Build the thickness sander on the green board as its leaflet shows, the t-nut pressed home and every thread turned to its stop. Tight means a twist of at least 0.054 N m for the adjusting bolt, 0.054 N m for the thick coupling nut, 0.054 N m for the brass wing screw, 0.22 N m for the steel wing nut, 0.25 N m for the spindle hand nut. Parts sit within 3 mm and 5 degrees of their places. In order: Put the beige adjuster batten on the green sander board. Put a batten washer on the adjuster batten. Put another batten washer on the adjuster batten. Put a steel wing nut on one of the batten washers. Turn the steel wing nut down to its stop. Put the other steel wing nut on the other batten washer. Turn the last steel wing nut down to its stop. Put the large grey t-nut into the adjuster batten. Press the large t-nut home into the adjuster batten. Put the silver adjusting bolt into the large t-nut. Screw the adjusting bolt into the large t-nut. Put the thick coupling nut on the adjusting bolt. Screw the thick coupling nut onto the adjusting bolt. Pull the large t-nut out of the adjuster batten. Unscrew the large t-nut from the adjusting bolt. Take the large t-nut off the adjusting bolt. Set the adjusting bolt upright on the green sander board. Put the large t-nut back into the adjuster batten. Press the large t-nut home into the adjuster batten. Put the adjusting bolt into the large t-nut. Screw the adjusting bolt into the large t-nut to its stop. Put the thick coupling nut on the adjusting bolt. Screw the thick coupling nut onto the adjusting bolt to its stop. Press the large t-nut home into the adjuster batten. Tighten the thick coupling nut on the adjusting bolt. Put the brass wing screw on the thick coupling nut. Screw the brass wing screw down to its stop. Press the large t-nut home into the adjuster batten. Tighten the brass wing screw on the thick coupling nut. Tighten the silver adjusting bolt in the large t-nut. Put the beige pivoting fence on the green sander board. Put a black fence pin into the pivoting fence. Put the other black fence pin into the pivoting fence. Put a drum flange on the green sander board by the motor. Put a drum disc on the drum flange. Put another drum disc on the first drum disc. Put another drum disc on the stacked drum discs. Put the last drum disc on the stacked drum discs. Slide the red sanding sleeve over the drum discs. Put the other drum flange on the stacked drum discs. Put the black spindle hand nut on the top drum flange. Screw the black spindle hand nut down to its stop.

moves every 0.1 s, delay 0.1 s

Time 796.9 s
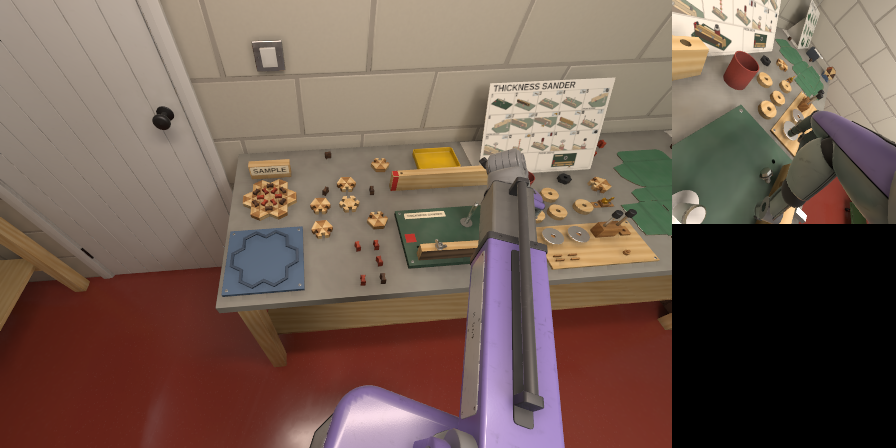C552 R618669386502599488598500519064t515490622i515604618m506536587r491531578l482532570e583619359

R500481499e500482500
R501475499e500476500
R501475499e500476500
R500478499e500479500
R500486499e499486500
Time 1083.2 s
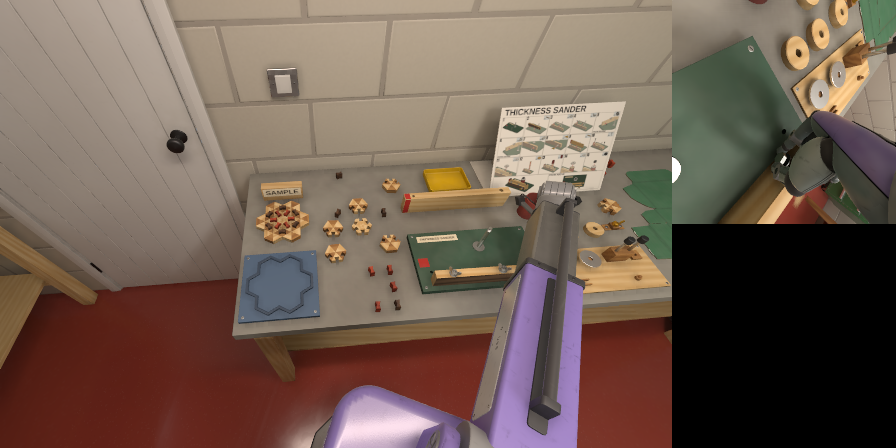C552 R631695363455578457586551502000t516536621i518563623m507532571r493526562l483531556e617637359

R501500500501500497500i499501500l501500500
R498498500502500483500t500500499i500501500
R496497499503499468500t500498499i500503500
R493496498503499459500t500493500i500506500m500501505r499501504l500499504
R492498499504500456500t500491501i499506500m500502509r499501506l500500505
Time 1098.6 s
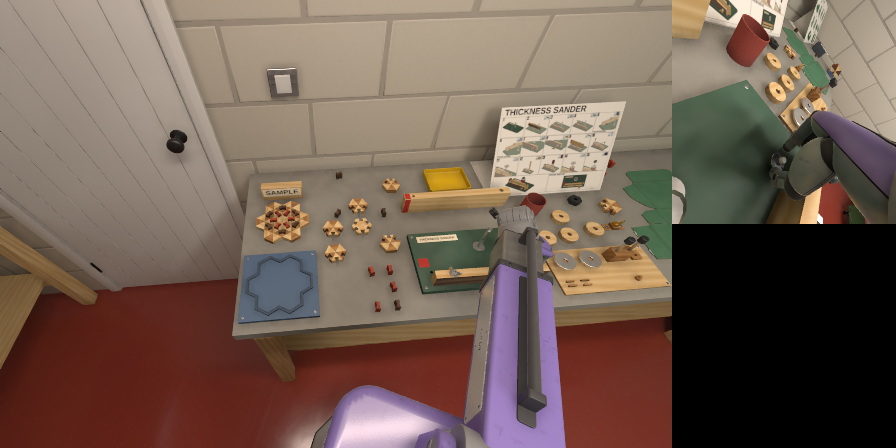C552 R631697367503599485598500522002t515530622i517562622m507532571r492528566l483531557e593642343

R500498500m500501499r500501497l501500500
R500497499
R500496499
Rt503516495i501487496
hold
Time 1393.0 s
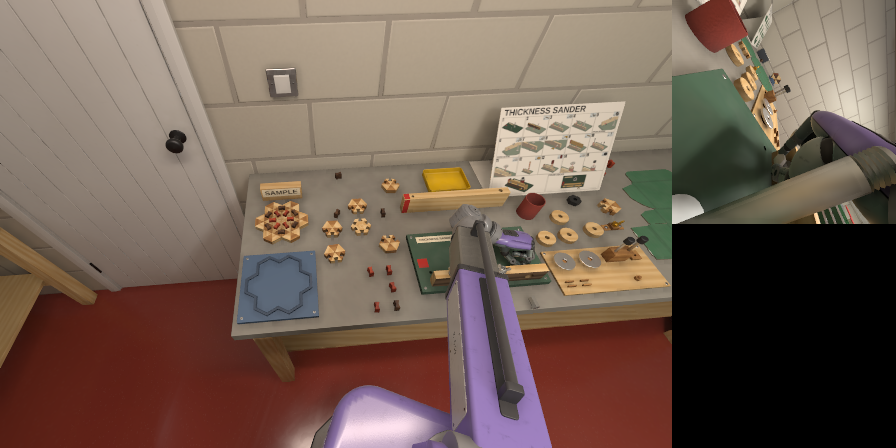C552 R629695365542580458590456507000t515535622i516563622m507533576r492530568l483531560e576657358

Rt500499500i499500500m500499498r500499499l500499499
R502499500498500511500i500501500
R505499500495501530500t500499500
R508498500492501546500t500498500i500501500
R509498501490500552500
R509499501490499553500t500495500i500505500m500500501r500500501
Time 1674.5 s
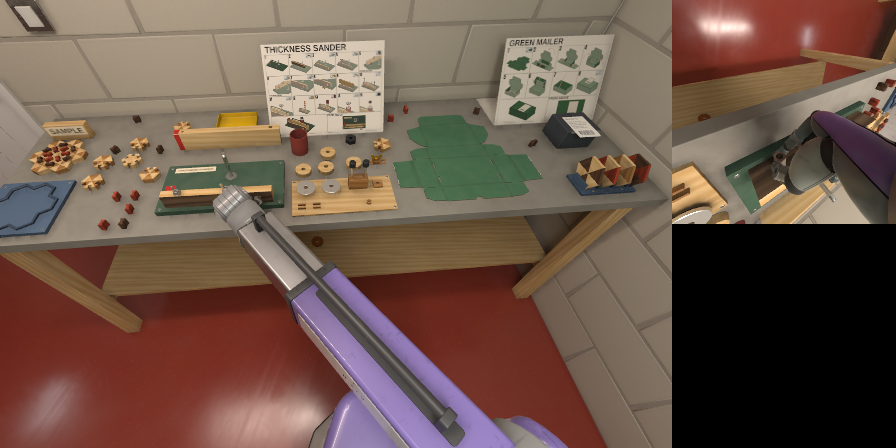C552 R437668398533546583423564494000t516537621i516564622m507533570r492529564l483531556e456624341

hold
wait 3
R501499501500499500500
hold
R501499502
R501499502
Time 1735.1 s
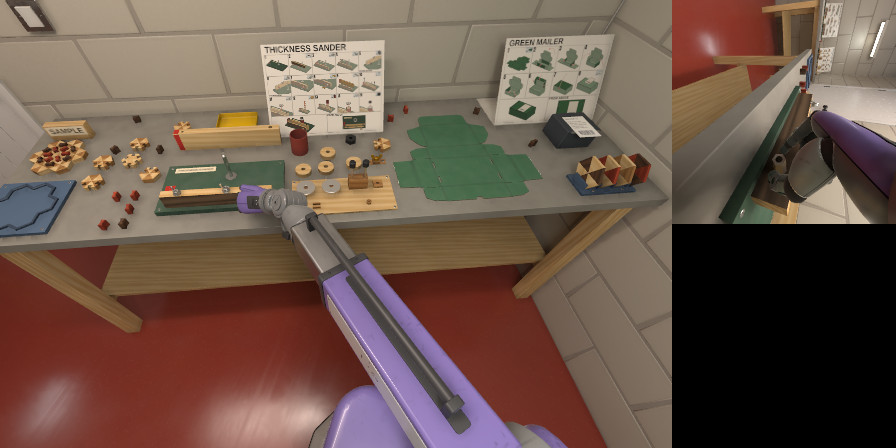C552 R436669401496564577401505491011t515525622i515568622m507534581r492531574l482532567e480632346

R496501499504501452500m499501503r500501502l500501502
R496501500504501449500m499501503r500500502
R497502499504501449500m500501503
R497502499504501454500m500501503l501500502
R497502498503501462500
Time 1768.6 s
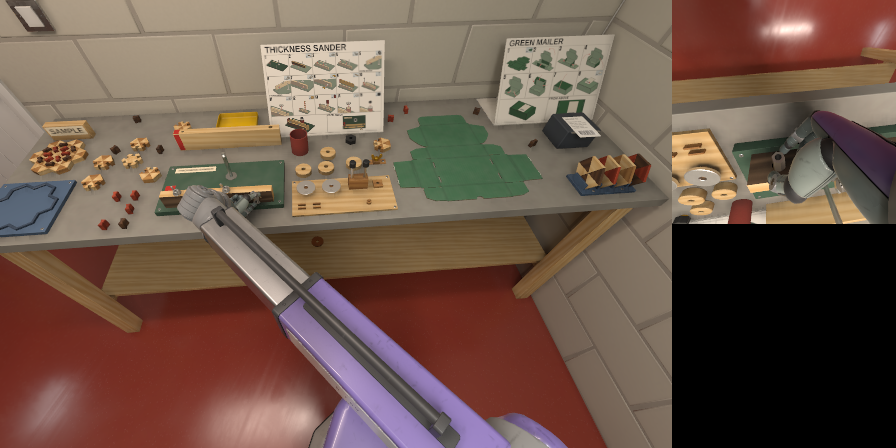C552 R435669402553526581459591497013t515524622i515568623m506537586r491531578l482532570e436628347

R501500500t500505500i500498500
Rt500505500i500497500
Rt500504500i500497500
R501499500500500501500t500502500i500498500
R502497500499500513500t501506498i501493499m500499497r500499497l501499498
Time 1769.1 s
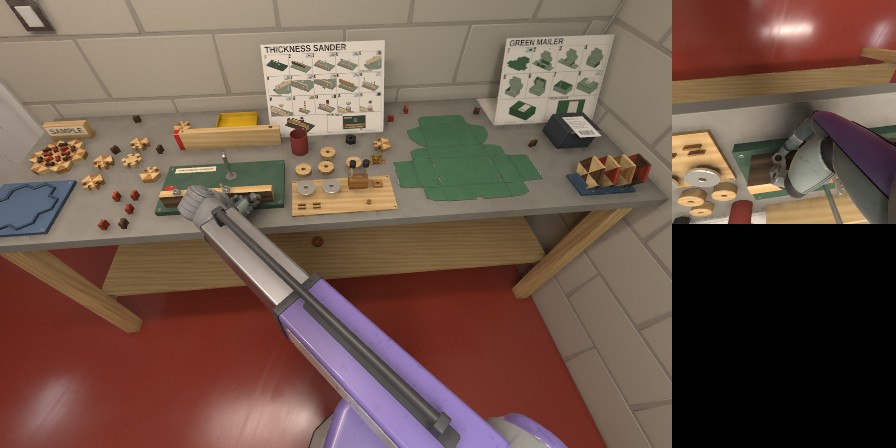C552 R435670402553527581459591497003t515532622i515564622m506537586r491531578l482532570e436628347

R503496500498500529500m500498496r500499496l502499496
R505495500497500540500t501506498i501494499m500498496r500499496
R505495500496499543500m500498496r500499496l502499496
R506496500496499544500m501498496r500499496l501499497
R506497500496499543500m501499496r500499496l501500497
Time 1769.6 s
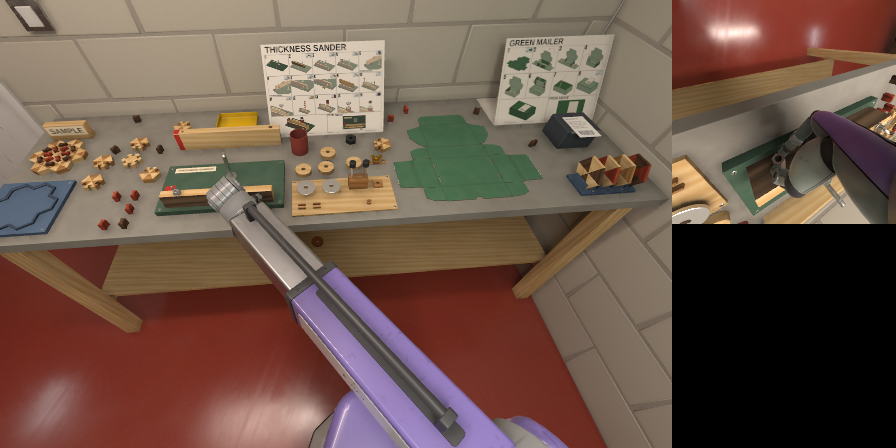C552 R435670402534551579422563494000t515532622i516561622m506534582r492530574l483531566e454623347

R507497500497500543500m500499496r500499496
R506498500497500542500i500497500r500500496l500501498
R506499500497500540500t502505499i500498500m500500499l500501500
R506500500497500538500t502504499i500499500r500500499l500500501
R505500500497500537500m500501502l501500503
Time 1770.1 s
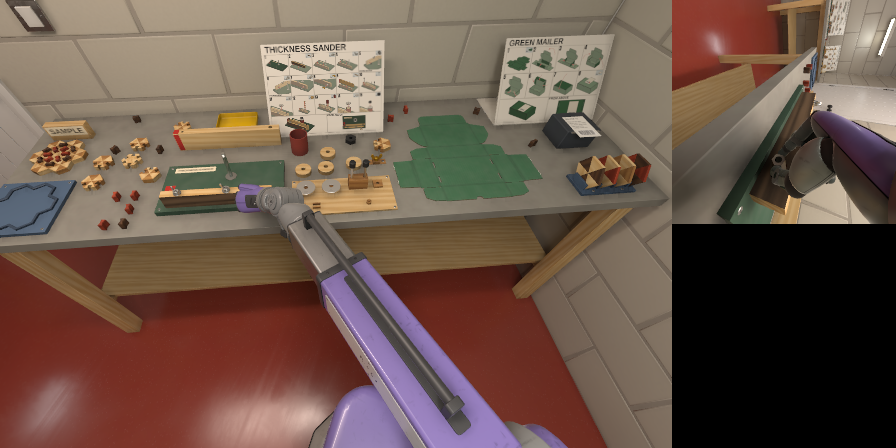C552 R436669402491565576400496492000t514532622i516560622m507533577r492529570l483531562e481632347

R505501500497500537500t502503499i500499500m500501503r500500501
R504501500498500537500t502505499r500501501l500500503
R504501501498500535500t502506499i500498500
R504501501499500531500t502507498i500497499m500500499r500500499l500500501
R503500501499500520500r500500497l501500499
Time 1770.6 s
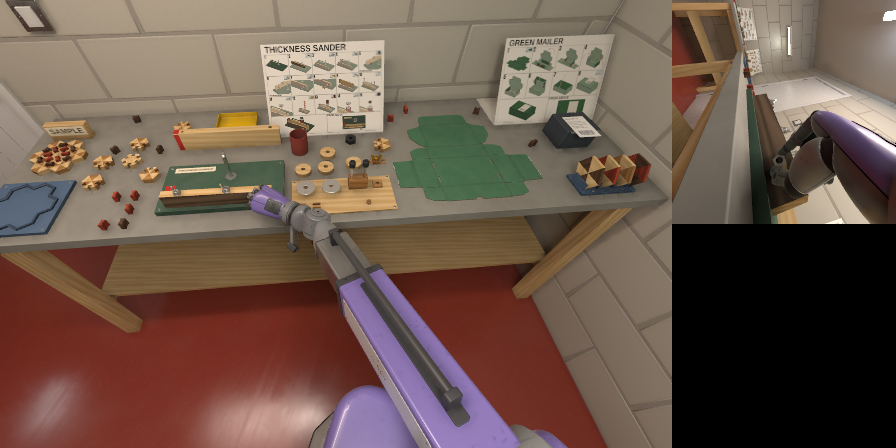C552 R436669402454551572421438494001t515531622i516561622m507534580r492530572l482531564e493651348

Rt501506498
Rt501506498i500496499m500499498
Rr500500497l501500499
Rm500499498
Rt500503499i500498500m500500499r500500499
Rt500500501i500501500m500501501r500500501l500500501
Rt500499500
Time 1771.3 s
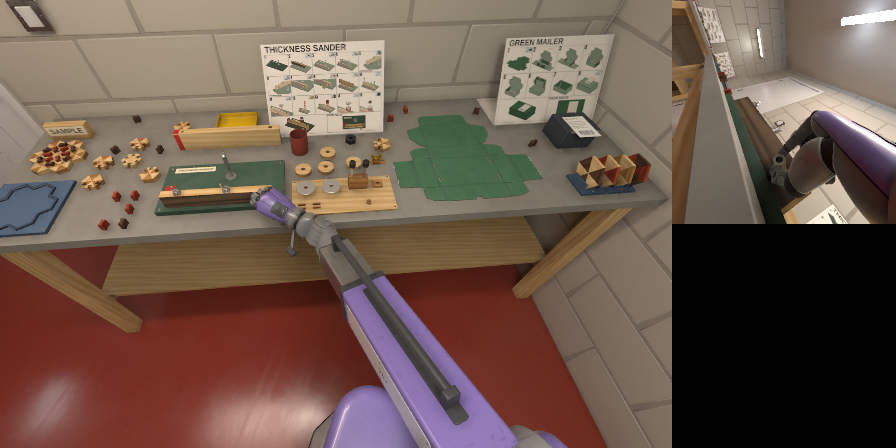C552 R437669402446543572433426494000t516532622i516561622m507533577r492530569l483531562e494658348

Ri500501500
R499499499501500491500t500499499i500501500
R498498499502500474500i500502500
R497496498504500462500t500495500i500506501m500500501l500500501
R498496499504500461500t500492500i499508501m500501503r499501503l500501502
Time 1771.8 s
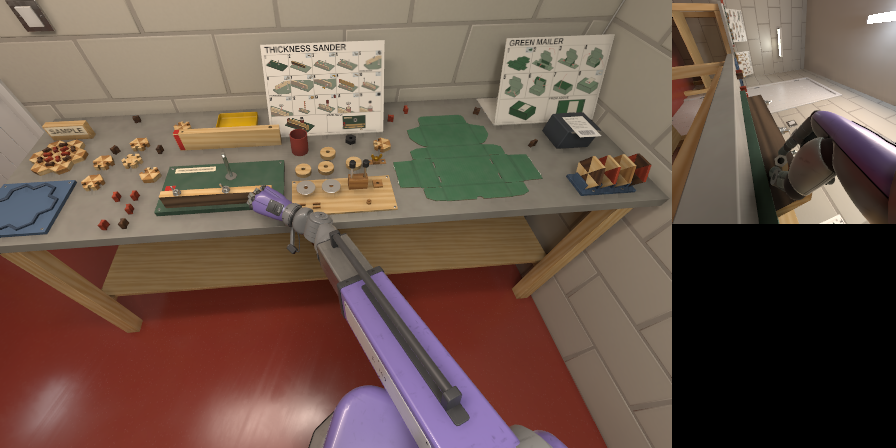C552 R436670402456553573419442493004t515529622i516563622m507534578r492530570l482530563e493653348

R498496499503500462500i499508501r499500505l500501506
R498497500503501463500t500496500m500501503r499500505l500501506
R498498499503501463500m499501503r500501504
R498499499503501464500m499501503r500501502
R499499499503501465500i500501500m500501503l500501502
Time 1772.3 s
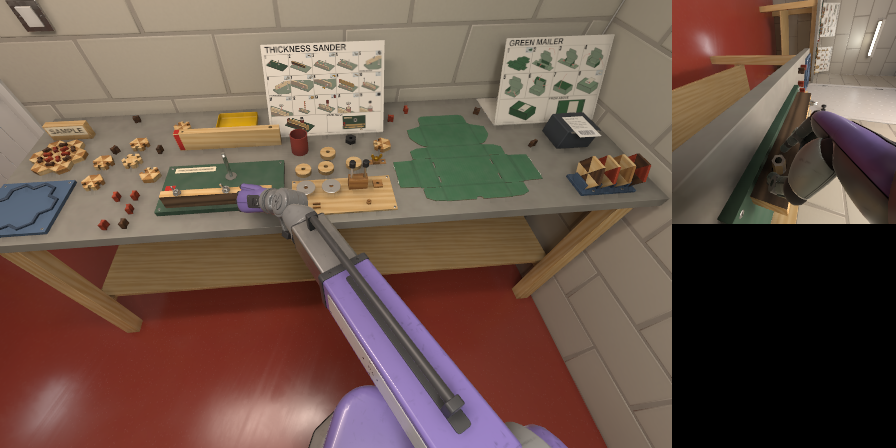C552 R436669402495564576400503491016t515522622i515572623m506536583r492531577l482531569e481632347

R499499500502501473500r500500501
Rm500500502
R501500499500500496500
Rm500500502
Rm500500501
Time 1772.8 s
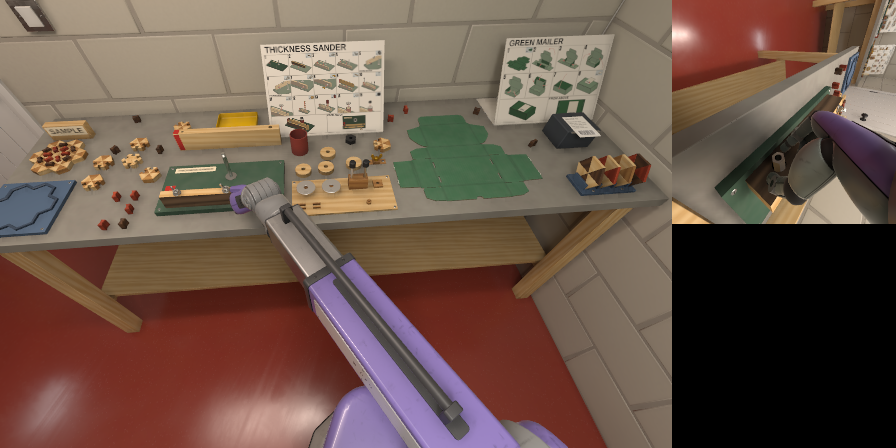C552 R436669402515561578406533492017t515522622i515572623m506536586r492531578l482532570e468625347

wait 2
Rt500503500i500495500
Rt500507500i500494500
Rt500510500i500494499
Rt500509500i501494499
Rt500503500
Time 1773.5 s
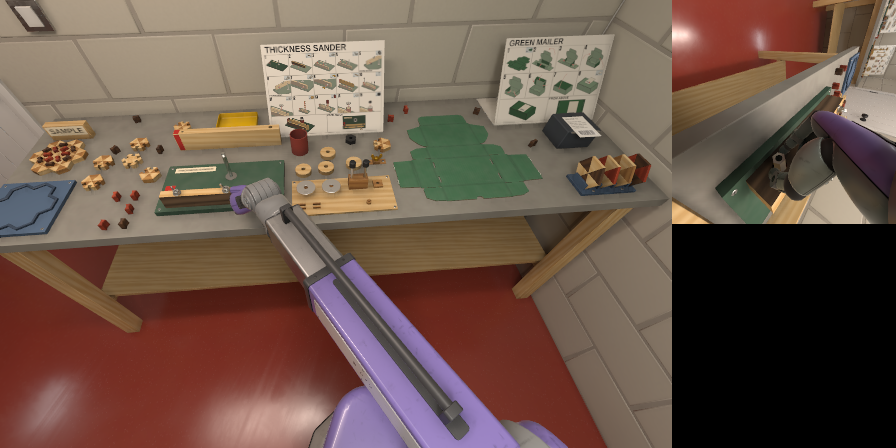C552 R436669402515561578406533492006t515530622i515566623m506536587r492531578l482532570e468625347

Rt500503500i500501500
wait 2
Rt500499500
Ri500503501
Rt500504498i500501500m500500499r500500498l501500500
Rt500507498i500498500m500498496r500499496l501499497
Rt500507498i500496499m500498496r500499496l502499496
Rm500498496r500499496
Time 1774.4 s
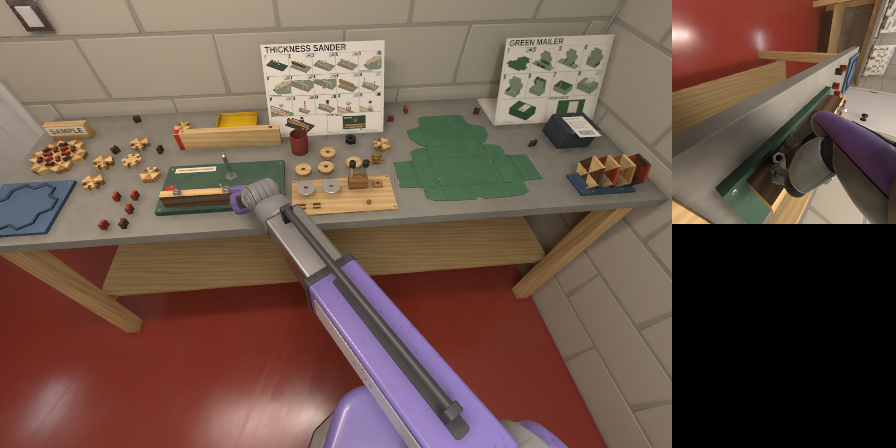C552 R436669402515561578406533492001t515534621i516566623m506535584r492531576l482531568e468625347

Rm500498496r500499496l501499496
Rm500498496r500499496
Rm500499496r500499496l501500497
Rm500500497r500499496
Rm500500497l501501498
Rm500500497r500500497
hold
Rt500506498
Rr500500498
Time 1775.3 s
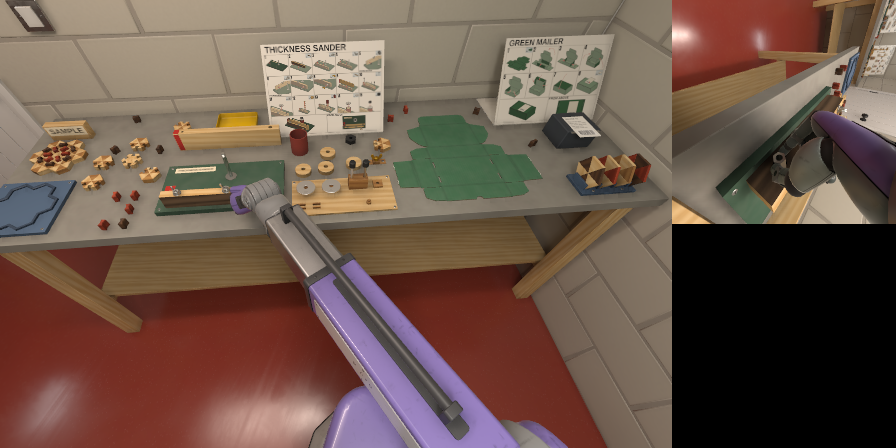C552 R436669402515561578406533492000t515534621i516564622m507533576r492529569l483531561e468625347

hold
R500499499500500505500t501508498i501498500m500500499r500500497
R502499499499500515500m500500498l501500499
R503499499498500522500i500498500m500500497r499500497
R503499500498500523500r499500497l500500499
R502499500499500518500m500499498r499500497l500500499
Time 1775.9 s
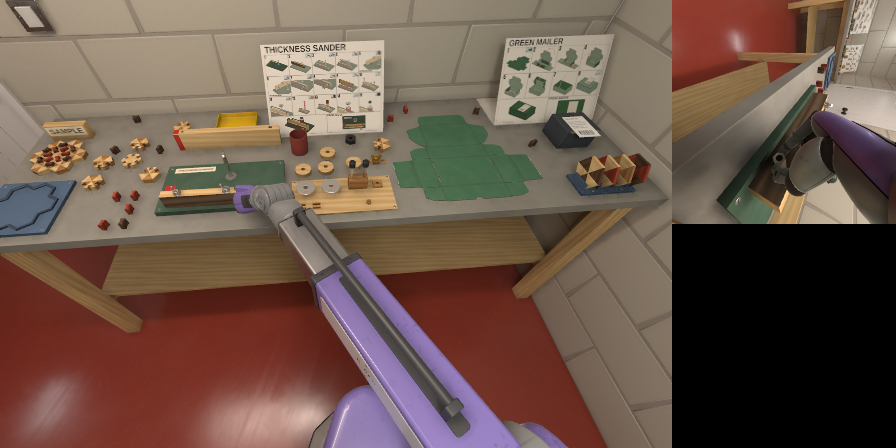C552 R436669402502564577401513492000t514535622i516563622m507533573r492529567l483531559e474628347

R502499500r500500497
hold
R500499500500499501500i500497499m500500499
hold
hold
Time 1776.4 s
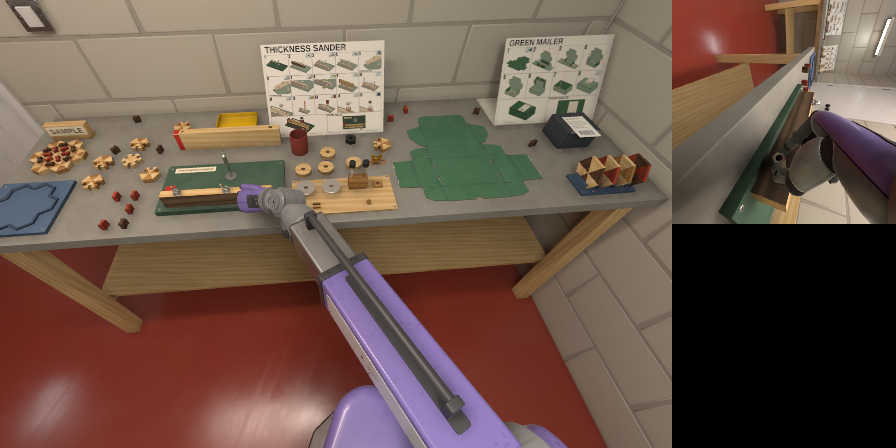C552 R436669402494564576400500492000t514535622i516563622m507533572r492529565l483531558e480631347

hold
R500499499499500508500i500498500
R501499499499500515500t502508498
R502499500499500517500
R503499500499500514500i501495499
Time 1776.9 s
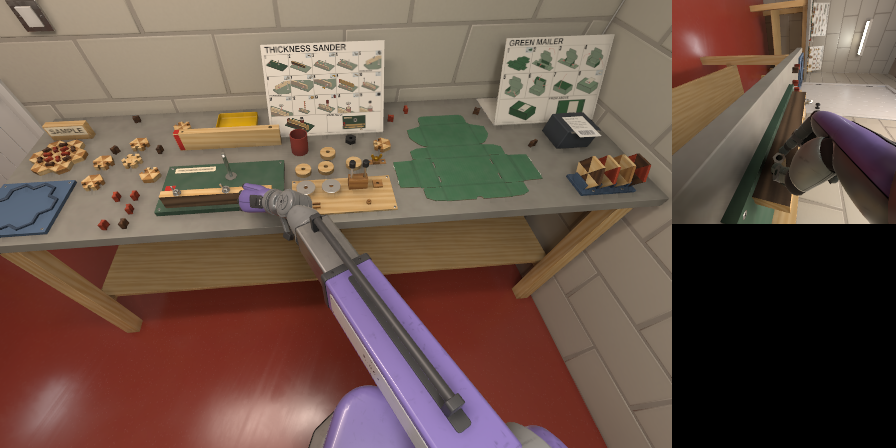C552 R436669402486564576401488492000t515536622i515565622m507533571r492529565l483531558e483633347

R502499500499500509500i501493499
hold
hold
Ri501494499
Ri500496499
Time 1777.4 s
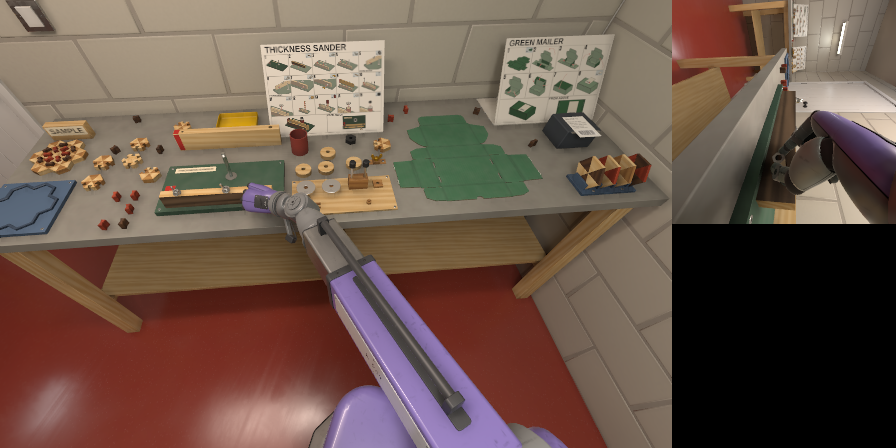C552 R437669402479563575403477492000t515536622i516564622m507533571r492529565l483531558e486637347

Rt501506498i500498500m500500501l501500501
Rm500500502r500501500l501500502
Rt501507498i501495499
Ri501494499r499500499l501500501
R501499499500500505500t501509497i501492498m500500499r499500498
R502500499499500514500l501500500
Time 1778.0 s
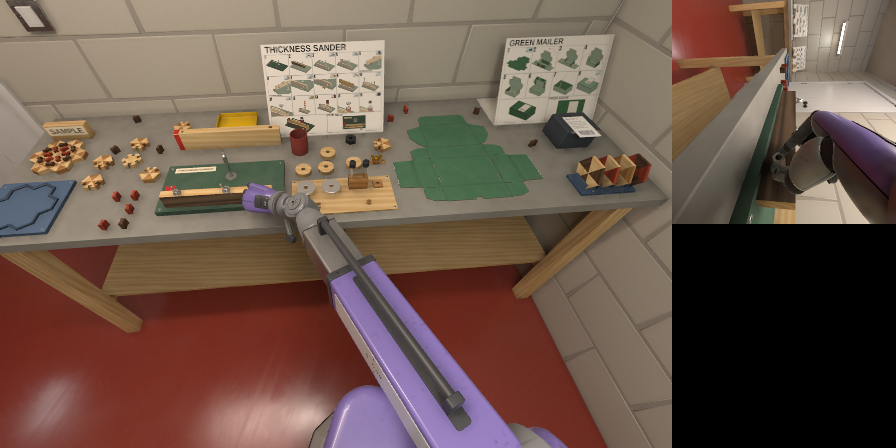C552 R437669402479563575403477492000t516536622i516564622m507533573r492529566l483531559e486637347

R503500499498500520500i501493499
R502500499499500519500r500500498
R502499500500500514500
hold
Rt501508498i500496499
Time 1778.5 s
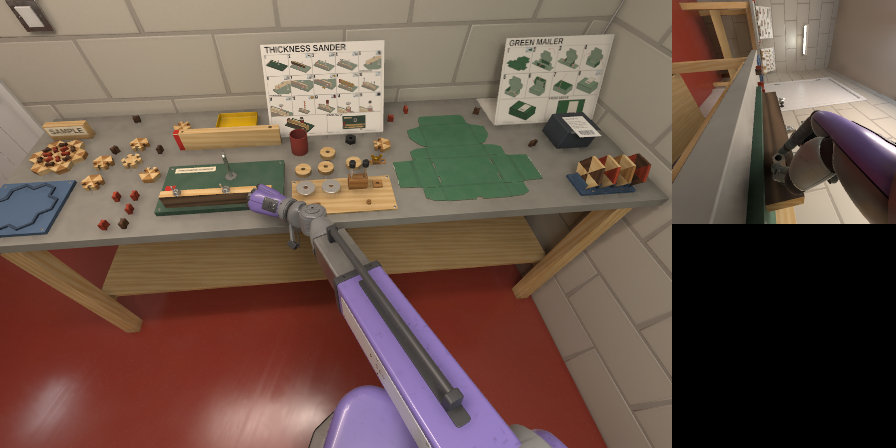C552 R437669402463556574413452493000t515536622i516563622m507533572r492529565l483531558e491645347

Rt500506498i500498499m500500502r499500501l501500502
Rt500505499i500499500m500501504r499500502l501500504
Ri499500500m500501506r499500504l500500505
Rt501504499m500501506r500501504l500501506
Rt500504499i500501500m500501505r500501504l500501505
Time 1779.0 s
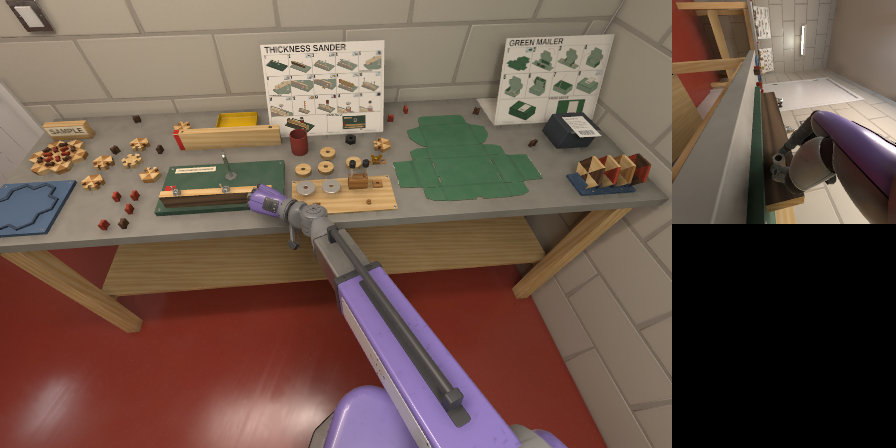C552 R437669402463556574413452493000t515535623i515564622m507533577r492529569l482531562e492646347

Rm500501504r500501503l501501504
R500499499500500502500t500506498i500497499m500501503
R501500499499499509500t501510497i501493499m500500499r500500498l501500500
R501500499498499517500t501511496m500499496r500499496l501500497
R502500500498500519500t502511496l501500496
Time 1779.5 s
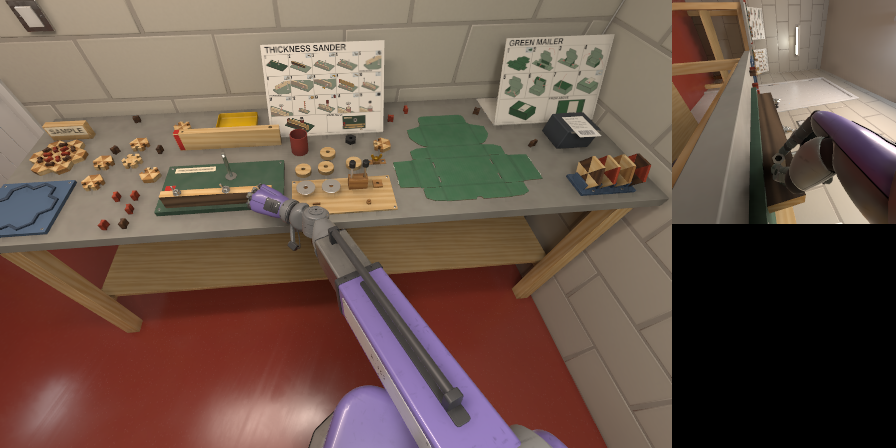C552 R437669402458554573417445493000t514535622i516564622m507534581r492530573l483531565e492647348

R501500500499500516500m500499496r500499496l501500496
R501500500500500510500t502509497i500497499m500499496r500499496
Rt502507498i500499500m500500498l501500500
Rt502506498i500501500m500500501r500500499l501500502
Rt502510497i501496499
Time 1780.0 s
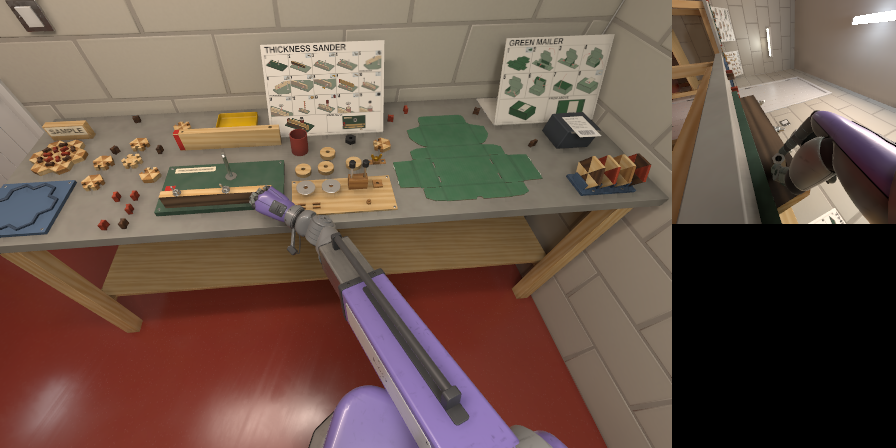C552 R437669402449546573428431494000t514535622i516564622m507533575r492529568l483531560e494655348

Rt502511497i501494499m500500499r500500498l500500501
Rm500500497r500500497l500500499
Rm500500496r500500496l501500498
Rt502511496
Rt502509497i500497499
Rt501504499i500499500m500500501r500500499l500500501
Rt500500501i501500500r500500501
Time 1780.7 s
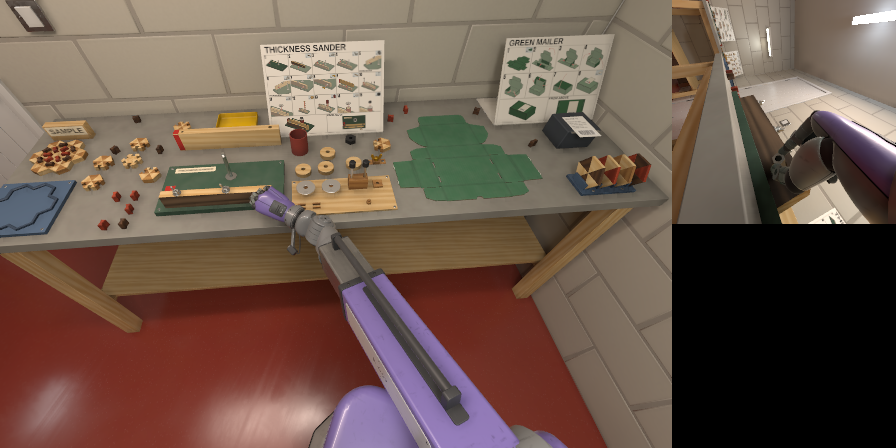C552 R437669402449546573428431494000t515535623i516563622m507533573r493529566l483531559e494655348

Rt500499500i500501500
hold
R499499499501500491500t500500499i499501500
R498498499502500476500t500500499i500502500
R497497499503500464500t500496499i500505500m500500501
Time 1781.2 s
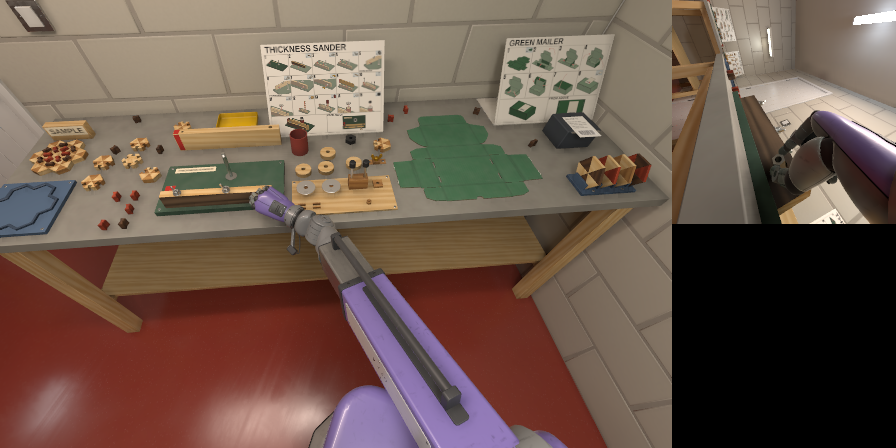C552 R437670402451548573426433494001t514532623i516564623m507533574r493529567l483531560e494654348

R498496499503500462500t501491499i500506500m500501503r499500503l500500502
R498496499503500463500m500503505r499501507l500499505
R498497499503500463500t500497500i499501500m499502509l500501508
R498498499503501463500r499502506
R498499499503501464500m500501504r500501503l500502505
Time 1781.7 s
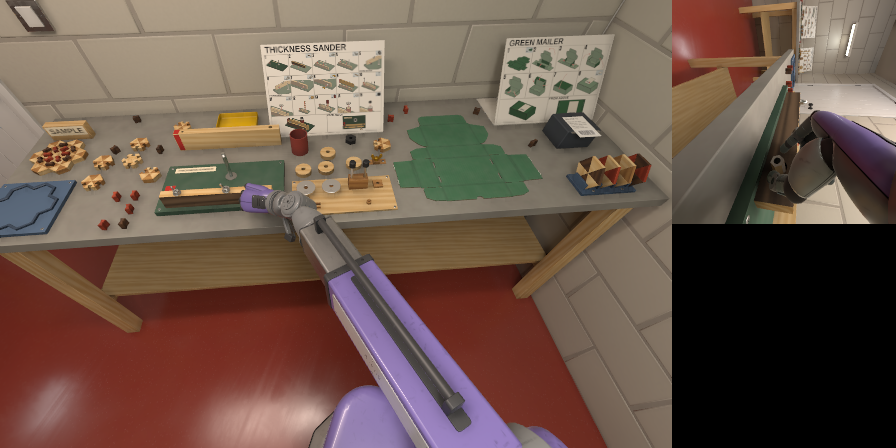C552 R436669402486564575401489491013t515524622i515570623m507535579r492530573l483530564e483634347

R498499500503501465500t500501500m500501503r500501503
R499499500502501474500l500501502
R500498500501501486500l500501502
Rm500500502
R502500499500500499500
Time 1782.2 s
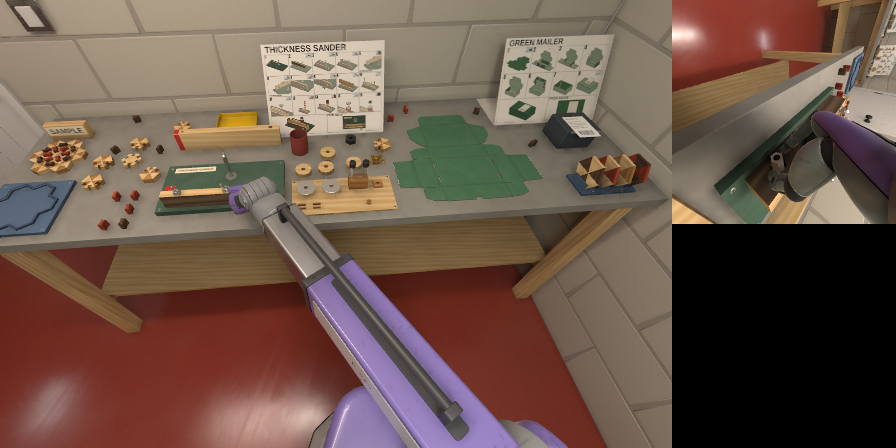C552 R436669402517560578407537493012t515526622i515569623m506536585r492531578l482532569e467624347

Rl500500501
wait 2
R501500499t500504500i501495500
Rt500505500i501493499
Rt500505500
Rt500505500
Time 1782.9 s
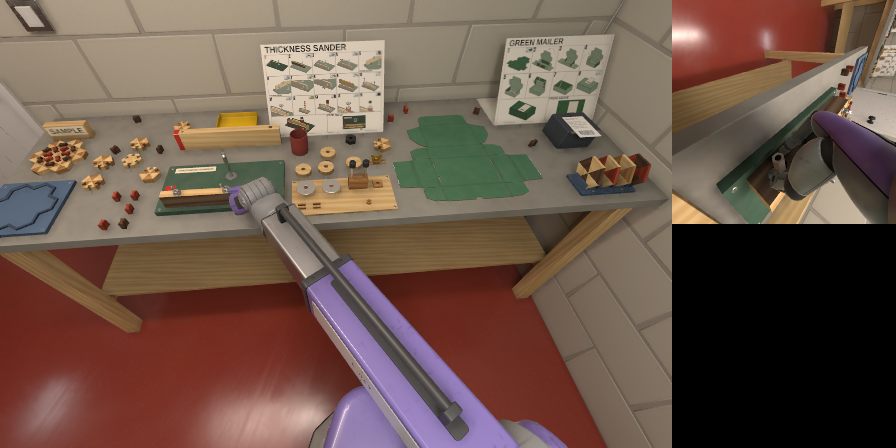C552 R436669402518560578408538493007t515529622i515565623m506536587r492531578l482532570e467624347

Ri500501500
hold
Rt500500499
Rt500499500i500501501
hold
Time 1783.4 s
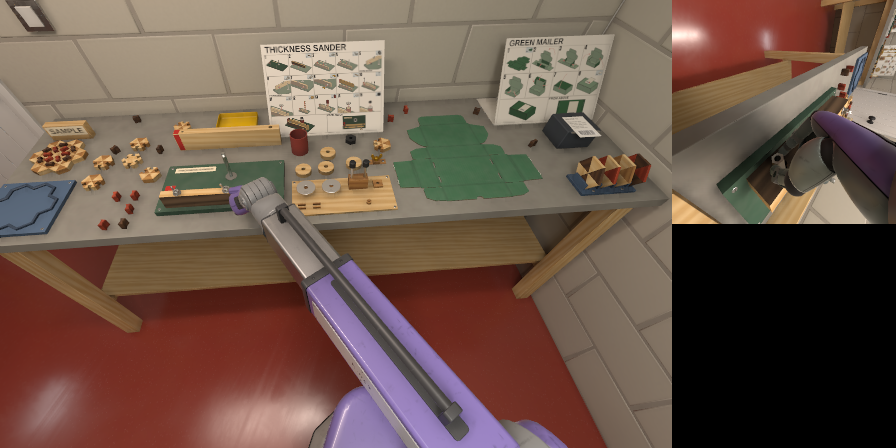C552 R436669402518560578408538492002t515533622i516564622m506536587r492531578l482532570e467624347

Rt500504499i500502500m500500499r500500499
Rt500508498i500497499m500499496r500499496l501499497
Rt500501500i500498500m500500501r500500499l500500501
Rt500499500i500499500m500500501l500500501
Rt501504498i501495499m500500499r500500499l501500500
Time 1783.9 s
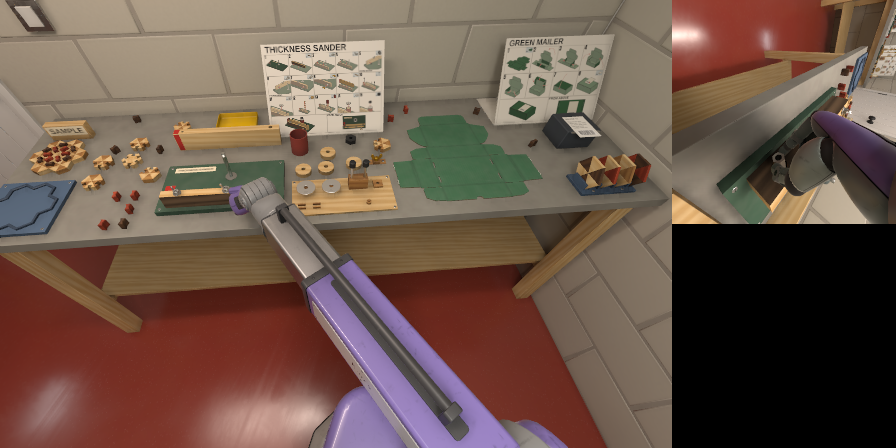C552 R436669402518560578408538492000t515535621i516565622m506536585r492531577l482532569e467624347

Rt501505498m500498496r500499496l501499497
R501499500m500498496l502499496
R501499501m500498496r500499496l501499496
Rm500498496r500499496l501500497
Rt500504499m500499496r500499496l501500497
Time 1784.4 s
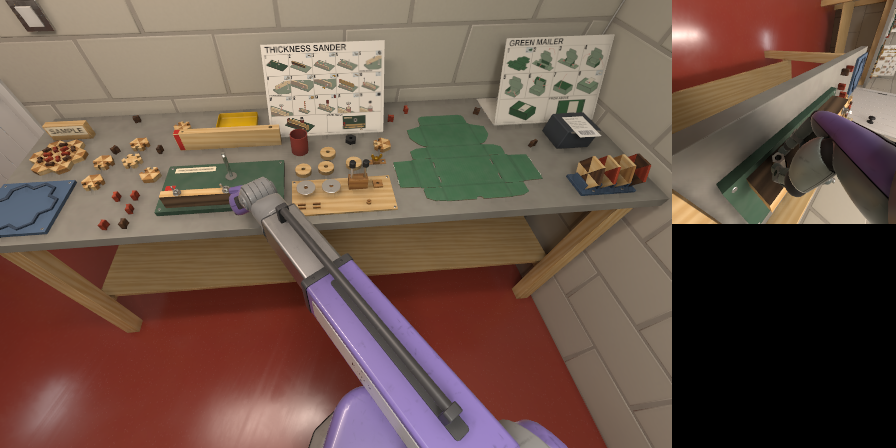C552 R436669402518560578408538492000t515535621i516564622m506534582r492530574l483531566e467624347

Rm500499496r500499496
hold
Rm500500497r500500497l501500499
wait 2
R501499498
R501499497
hold
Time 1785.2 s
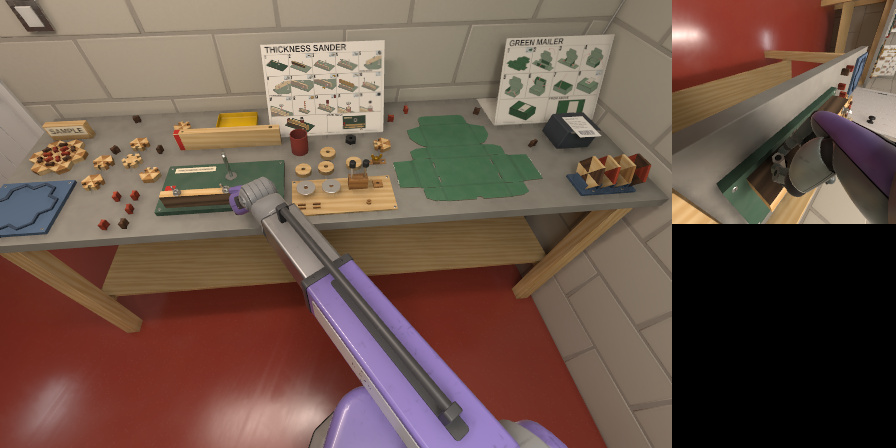C552 R436669402518560578408538492000t515535621i516564622m507533575r492529569l483530561e467624347

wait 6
Rt501502500i500498500
Rt501500500i500501500r500500501l500500501
Rt500499500r500500499l500500499
Ri500501500r500500499l501500500
R501499498t500499500i500501500r500500499l501500500
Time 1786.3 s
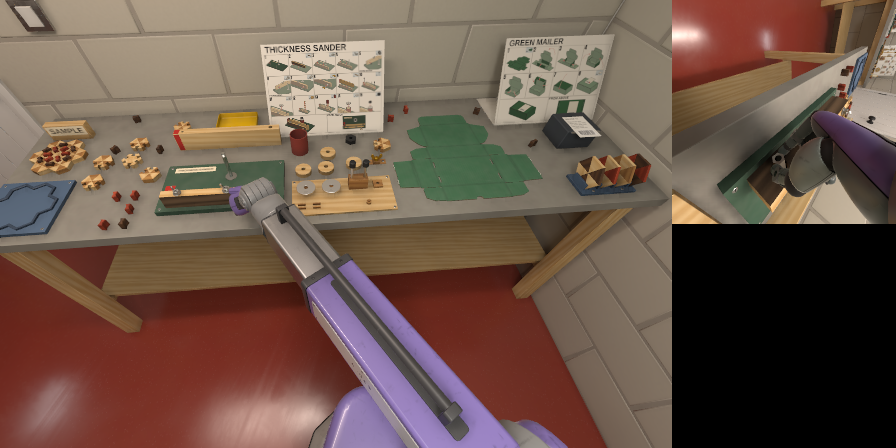C552 R436669402518560578408538492000t515534622i516565622m507533575r492529569l483530561e467624347

Rt500499500i500502500
R501499498t500495500i500505500m500500501r500500501l500500501
Rt500490500i499507500m500501503r499500503l500500504
Rr499502505
Rm500501503r499502505l499502507
